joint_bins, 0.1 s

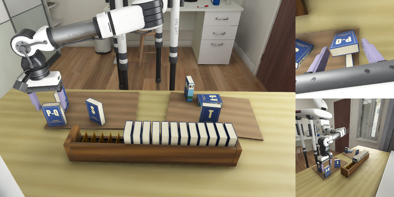R joints 16 96 99 79 83 82 -83, 591 -488 835, 1 1 -100, -19 -98 -1, 76. Torso joints 595. Base. Camera 1212 -307 1259, -78 21 -59, 27 96 -2

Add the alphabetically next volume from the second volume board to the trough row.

128 128 128 128 128 128 128 176 128 128 128 128
